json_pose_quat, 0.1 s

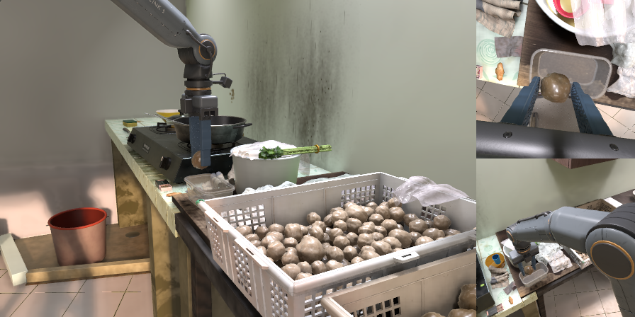R 649 -67 118, 1 0 -100, -30 -95 0, 52. Camera 24 -808 357, 70 68 -24, 70 -72 0
{"arm": {"position": [0.649, -0.067, 0.118], "rotation": [0.002, 0.988, -0.154, 0.003], "gripper": 0.052}}

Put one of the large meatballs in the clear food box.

{"arm": {"position": [0.649, -0.068, 0.089], "rotation": [0.002, 0.988, -0.154, 0.002], "gripper": 0.051}}
